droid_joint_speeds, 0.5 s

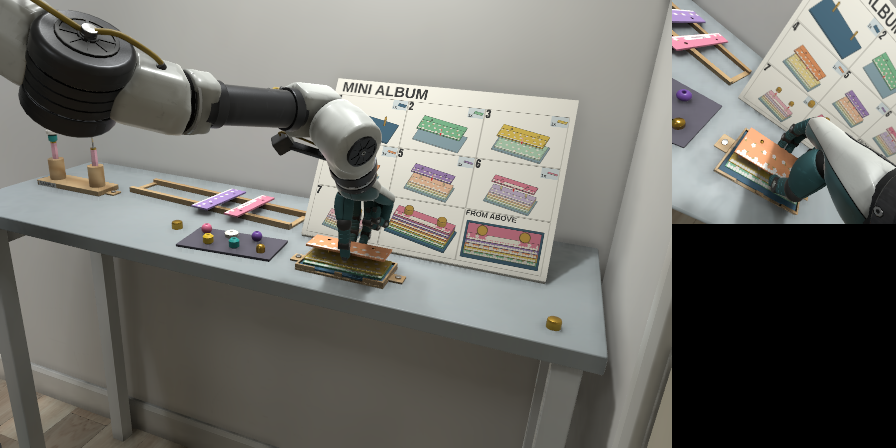R joints 10 57 58 78 -51 -36, 405 -648 41, 0 2 -100, 100 1 0, 40, tips 15 19 124, 24 74 125, 6 74 125, -10 43 55, -22 42 51. Torso joints 416. Base. Camera -365 -920 390, 87 34 -36, 38 -92 4

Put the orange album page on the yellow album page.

[0.05, -0.04, -0.07, -0.02, 0.00, -0.06, 0.73, 0.000, 0.000, 0.000, 0.000, 0.000, 0.000, 0.000, 0.000, 0.000, 0.000, 0.000, 0.000, 0.000, 0.000, 0.000, 0.000, 0.000, 0.000, 0.000]
